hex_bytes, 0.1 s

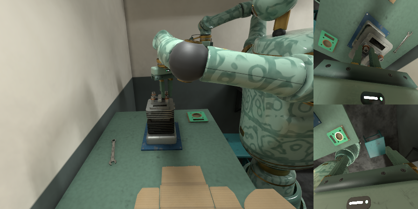R 288 161 1054, 0 100 0, 19 0 98, 110. L 29 232 672, 0 100 0, -94 0 -35, 21. Base. Camera 458, -2 38 92, 100 6 0

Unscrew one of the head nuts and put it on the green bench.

8008008008008008000007FC806809801803AD3CEE800800800
